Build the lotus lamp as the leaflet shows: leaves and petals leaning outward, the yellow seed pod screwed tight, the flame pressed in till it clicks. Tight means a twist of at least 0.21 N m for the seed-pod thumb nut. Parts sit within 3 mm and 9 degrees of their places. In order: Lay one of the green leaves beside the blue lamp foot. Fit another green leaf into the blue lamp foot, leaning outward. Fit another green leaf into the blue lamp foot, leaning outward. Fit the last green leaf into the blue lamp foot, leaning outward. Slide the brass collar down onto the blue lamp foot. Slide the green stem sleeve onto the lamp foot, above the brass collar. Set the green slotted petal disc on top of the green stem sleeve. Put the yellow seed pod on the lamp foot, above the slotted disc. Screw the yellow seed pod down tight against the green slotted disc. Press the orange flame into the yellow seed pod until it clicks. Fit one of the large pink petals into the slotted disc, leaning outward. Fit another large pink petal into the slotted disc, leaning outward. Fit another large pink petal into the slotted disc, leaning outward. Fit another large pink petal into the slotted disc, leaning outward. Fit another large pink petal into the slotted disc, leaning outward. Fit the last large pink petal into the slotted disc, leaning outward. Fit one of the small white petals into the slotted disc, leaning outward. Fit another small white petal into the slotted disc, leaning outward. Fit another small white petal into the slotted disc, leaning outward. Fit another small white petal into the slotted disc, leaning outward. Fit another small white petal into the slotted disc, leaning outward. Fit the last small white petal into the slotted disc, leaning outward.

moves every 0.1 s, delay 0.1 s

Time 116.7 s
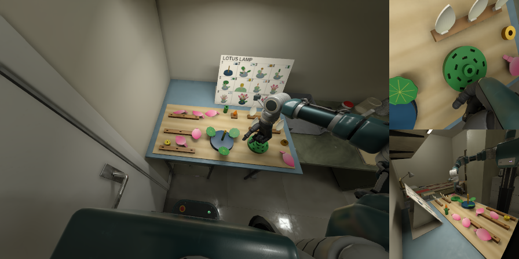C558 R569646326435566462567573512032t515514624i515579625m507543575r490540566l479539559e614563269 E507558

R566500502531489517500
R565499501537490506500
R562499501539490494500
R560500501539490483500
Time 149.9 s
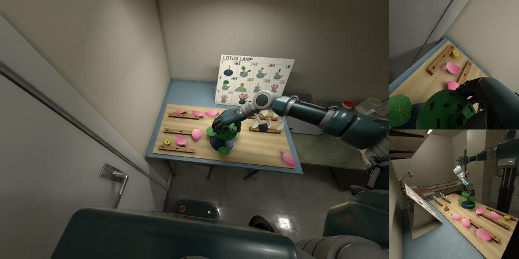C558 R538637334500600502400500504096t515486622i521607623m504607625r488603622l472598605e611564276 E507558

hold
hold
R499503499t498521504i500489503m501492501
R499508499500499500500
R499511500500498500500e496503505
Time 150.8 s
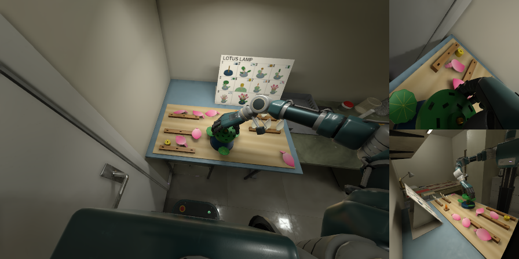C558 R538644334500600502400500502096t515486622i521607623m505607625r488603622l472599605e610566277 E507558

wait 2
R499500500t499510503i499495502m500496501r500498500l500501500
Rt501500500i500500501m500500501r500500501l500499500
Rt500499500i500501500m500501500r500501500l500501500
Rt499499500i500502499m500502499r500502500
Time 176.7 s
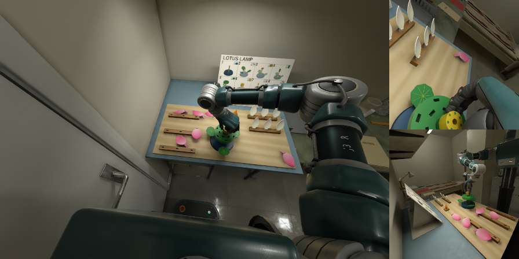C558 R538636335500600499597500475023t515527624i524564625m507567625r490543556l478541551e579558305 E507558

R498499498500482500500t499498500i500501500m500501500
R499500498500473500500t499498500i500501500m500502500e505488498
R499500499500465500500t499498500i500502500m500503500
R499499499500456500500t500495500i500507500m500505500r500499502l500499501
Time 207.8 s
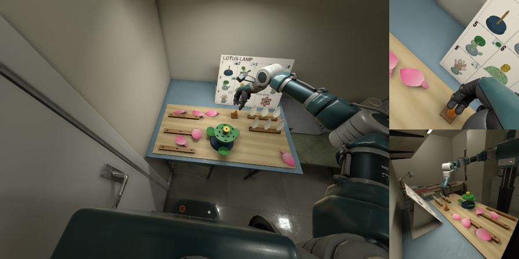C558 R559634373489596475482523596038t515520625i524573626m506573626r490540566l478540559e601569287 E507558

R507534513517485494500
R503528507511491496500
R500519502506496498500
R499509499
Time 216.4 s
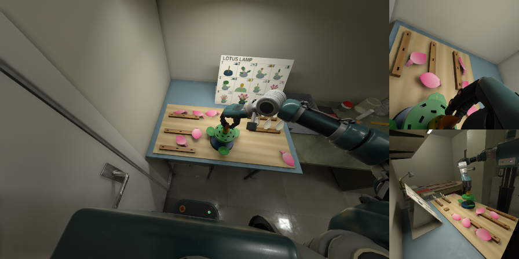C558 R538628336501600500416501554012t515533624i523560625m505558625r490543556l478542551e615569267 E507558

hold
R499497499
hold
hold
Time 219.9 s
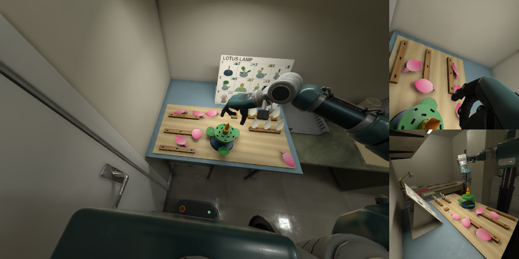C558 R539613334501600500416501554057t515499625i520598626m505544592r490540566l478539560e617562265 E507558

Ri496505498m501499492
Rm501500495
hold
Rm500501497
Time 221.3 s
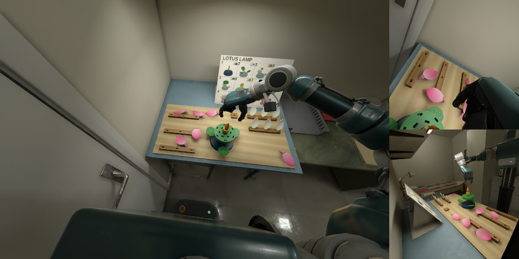C558 R536612335501600495402502522039t515508624i515580626m506544574r490540566l478539560e613564272 E507558

R481517504493454499500t500511500i500495500
R480518503493454498500t500509500i500494500e454508548
R480517503493454497500t500499500e449503546
R481517503494453496500t501506499i501488498m500500499r500500498l501500499
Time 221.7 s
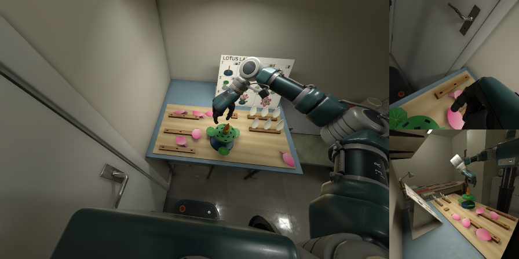C558 R529619337508599488410502456022t515520624i516572626m506544574r490540566l478539560e597569291 E507558

R481518502495453495500t500503500i499498500m500500501r501500500l501500500
R480518502496454494500t500504500i499501500m500500501r500500501e441494532
R480517501497454494500t500505499i500498499m500500499r500500501l500500499e442482528
R481517501498454494500t500501500i500502500m500500499l499500500e442481523
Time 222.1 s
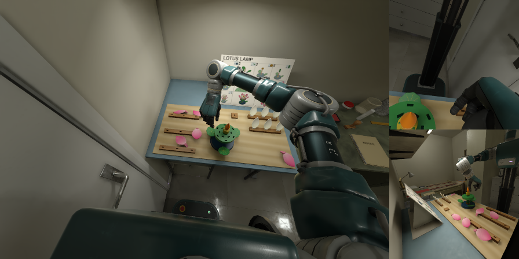C558 R521627338522597491459501409017t515523624i515568625m506544575r490540566l479539560e573569306 E507558

R482517501499454493500m500500501l500499500e447486515
R482518501500453493500m500500501l500500501e453493509
R482518500501453494500e460498506
R482517500502454494500
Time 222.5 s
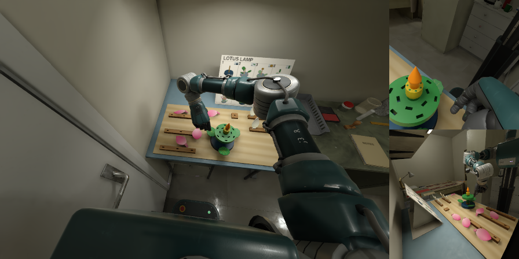C558 R515635339532594509527500404017t515524624i515569625m506544575r490540566l479539560e552563313 E507558

R483517500503454495500e480510500
R484518499504454496500e493522497
R485519499504455496500e497518497
R486519500505457497500e500510498
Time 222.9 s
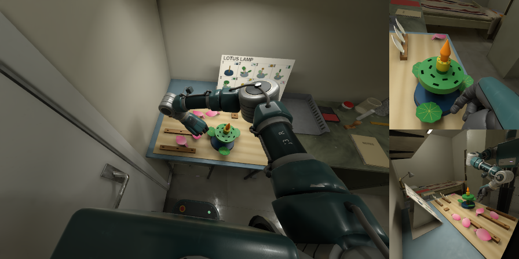C558 R508642341523591533582500443017t515524624i515569625m506544574r490540566l478539560e543567313 E507558

R487520500505461499500
R490521499504471500500
R494521499503481500500e502510498
R497517499501490500500e502513497
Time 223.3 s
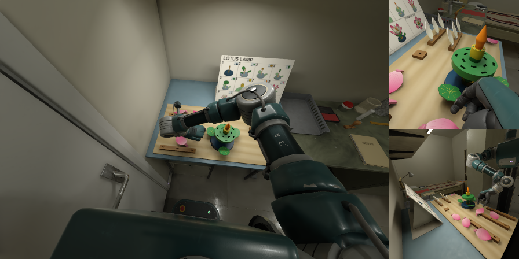C558 R502651342505589546599500490017t515524624i515569625m506544574r490540566l478539560e543570313 E507558

R499512499
hold
hold
hold
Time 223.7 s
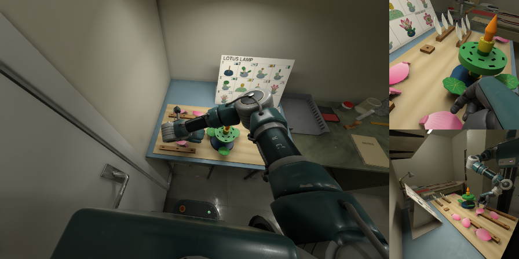C558 R502656342502588547600500495017t515524624i515569625m506544574r490540566l478539560e543574312 E507558

R500502505501500499500e499505499
R500505511502500499500e498509498
R500510517502500499500e499518495
R500512521502499498500e499522493
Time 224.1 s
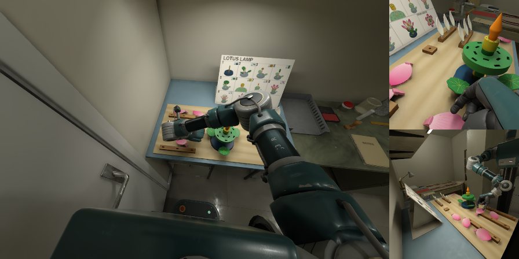C558 R502657345503588548600499495017t515524624i515569625m506544574r490540566l478539560e543575312 E507558

R501515517e497519494
R501513512e497515495
R500510506e497508497
R500505502501500500500e497502499
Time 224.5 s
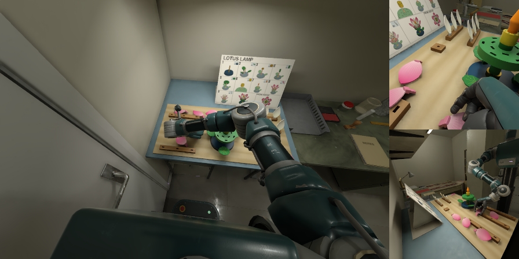C558 R502663352504587549600498496017t515524624i515569625m506544574r490540566l478539560e542583309 E507558

R499502500
hold
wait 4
R501500499
hold
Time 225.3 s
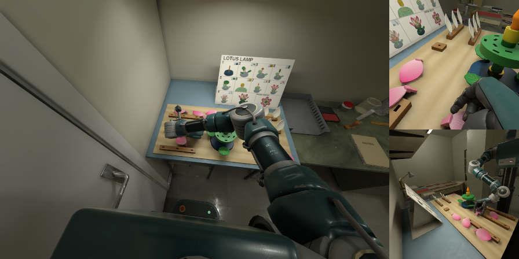C558 R502664353504587550600498496017t515524624i515569625m506544574r490540566l478539560e541584309 E507558

hold
hold
R499498500
R500497501
hold
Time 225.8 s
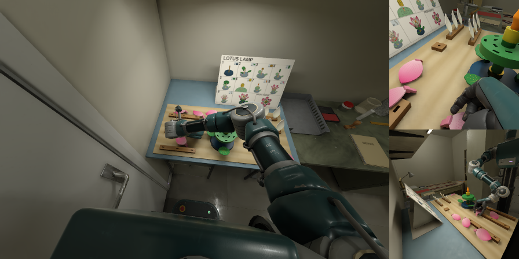C558 R503664353504587550600498496017t515524624i515569625m506544574r490540566l478539560e542584309 E507558

hold
hold
R499499499t500505500i500495500
R499498499
Rt500505500i500495500
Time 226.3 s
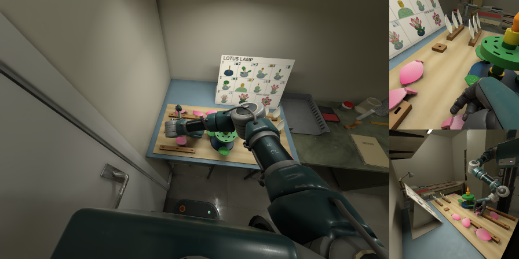C558 R503663353504587550600498496014t515526624i515567625m506544574r490540566l478539560e542583309 E507558

Rt500504500i500495500
Rt500504500i500495500
Rt499504500i500495500
Rt499504500i500495500
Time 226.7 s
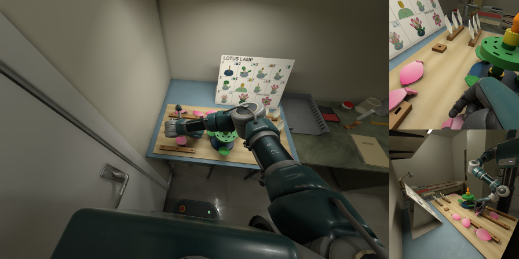C558 R503663353504587550600498496006t515531624i515561626m506544574r490540566l478539560e542583309 E507558

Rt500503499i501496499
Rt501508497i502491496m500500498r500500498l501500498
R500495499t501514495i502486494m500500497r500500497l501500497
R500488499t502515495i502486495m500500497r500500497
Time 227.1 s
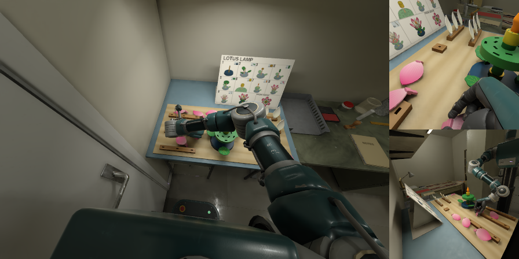C558 R503663353504587550600498496004t515532624i516559625m506544573r490540565l479539559e542583309 E507558

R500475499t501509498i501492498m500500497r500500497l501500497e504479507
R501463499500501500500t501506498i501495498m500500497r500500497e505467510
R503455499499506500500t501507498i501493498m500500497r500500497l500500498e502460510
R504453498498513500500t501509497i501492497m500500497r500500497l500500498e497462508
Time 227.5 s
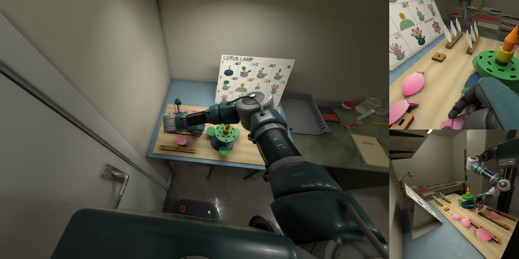C558 R504651353504587550600498495000t516535623i516556624m506544570r490540561l479539555e544575312 E507558

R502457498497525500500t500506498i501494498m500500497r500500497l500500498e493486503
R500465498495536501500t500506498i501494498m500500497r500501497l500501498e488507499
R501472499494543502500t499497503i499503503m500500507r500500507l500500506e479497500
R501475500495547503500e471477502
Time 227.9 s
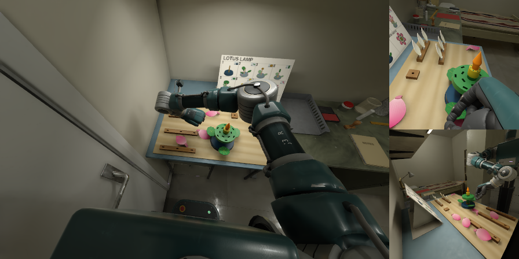C558 R505634352522589539590498456000t516540622i517552623m506544566r490540558l479540553e542567314 E507558

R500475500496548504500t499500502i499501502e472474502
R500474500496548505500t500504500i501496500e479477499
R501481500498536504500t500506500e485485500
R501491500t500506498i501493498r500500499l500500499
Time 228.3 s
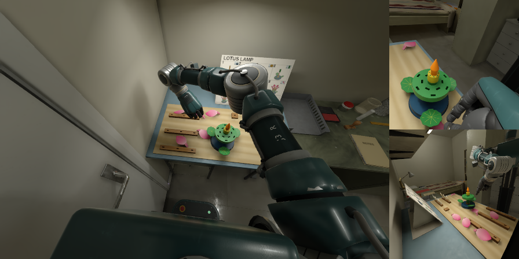C558 R507624352535593513541497409000t515540624i517553626m506544574r490540566l479539560e532558314 E507558

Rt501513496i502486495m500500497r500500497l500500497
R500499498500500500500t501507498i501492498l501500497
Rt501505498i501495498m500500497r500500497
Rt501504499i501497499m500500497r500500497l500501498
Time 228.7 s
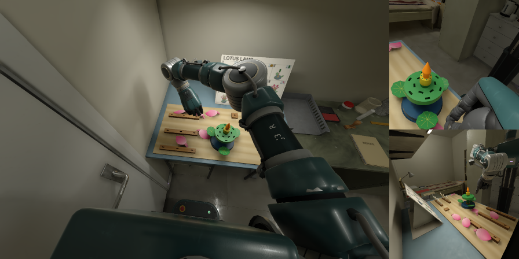C558 R507622352535593510534498406000t515540625i517551625m506544571r490540563l479539557e530555314 E507558

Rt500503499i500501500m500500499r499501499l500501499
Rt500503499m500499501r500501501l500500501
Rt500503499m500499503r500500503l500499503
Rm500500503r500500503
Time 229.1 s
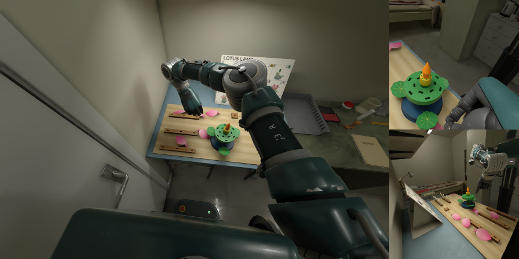C558 R507622352535593510534498406000t515539625i517550625m506543571r490541563l479540557e530555314 E507558

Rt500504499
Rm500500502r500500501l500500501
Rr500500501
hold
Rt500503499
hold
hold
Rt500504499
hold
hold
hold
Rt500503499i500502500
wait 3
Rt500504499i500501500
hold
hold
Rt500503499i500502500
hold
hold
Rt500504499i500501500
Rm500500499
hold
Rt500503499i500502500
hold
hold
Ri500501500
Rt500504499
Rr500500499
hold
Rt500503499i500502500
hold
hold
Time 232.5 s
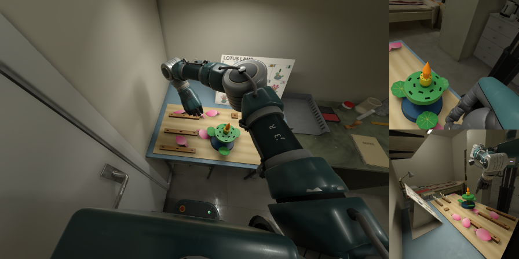C558 R507622352535593510534498406000t514539625i518550625m506543573r490540565l479539558e530555314 E507558

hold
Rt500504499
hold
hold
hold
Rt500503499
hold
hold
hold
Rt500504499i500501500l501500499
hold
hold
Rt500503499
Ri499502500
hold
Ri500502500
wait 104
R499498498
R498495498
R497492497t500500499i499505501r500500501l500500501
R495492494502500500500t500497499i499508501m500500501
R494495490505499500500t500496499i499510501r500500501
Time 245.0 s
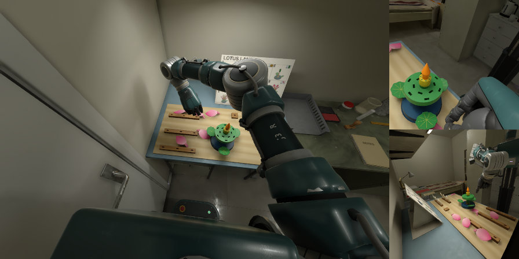C558 R506621351535593511535498406000t514538624i518550625m506543573r490540565l479539559e531554314 E507558

R494507484510498501500t500498500i499507500e520500502
R495521477514498501500
R496534472517497502500t501501501i500501499
R496540470519496503500e525524499
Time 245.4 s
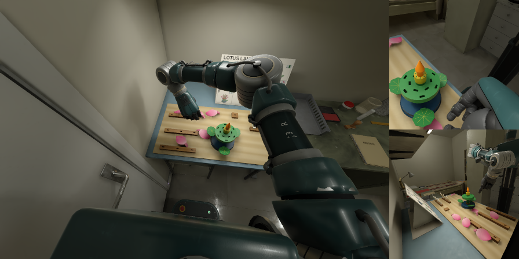C558 R504623345534591524537510408000t514535624i517557626m506543574r490540566l479539559e538553315 E507558

R497543469519496503500i500499500e521527498
R497542471518497503500t500501500e513526497
R497536477514498502500e506522497
R498528484509498502500e503518497
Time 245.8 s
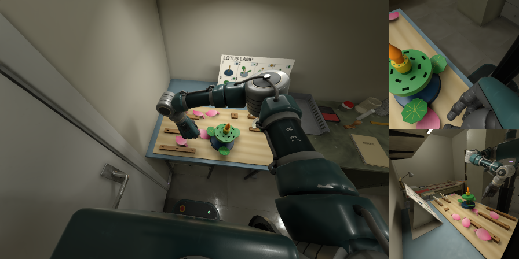C558 R502641334529582550541537416000t515536625i517557626m506543574r490540566l479539559e546563314 E507558

R499518491505499502500t500501500i499499500
R499511496
R499505498500500500500
hold
